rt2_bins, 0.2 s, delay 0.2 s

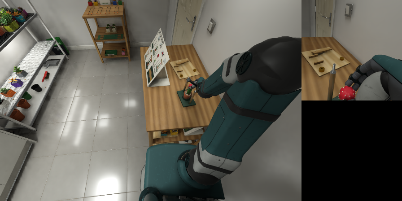R 547 -69 154, 39 31 -86, 73 -68 8, 26, tips 15 23 125, 21 64 125, 4 65 126. Base. Head 3 56. Camera 11 177 756, 55 3 -83, 6 -100 0

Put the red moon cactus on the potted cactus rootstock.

0 129 128 124 128 128 128 225 128 128 128 128 128 128 128 128 128 128 128 128 128 128
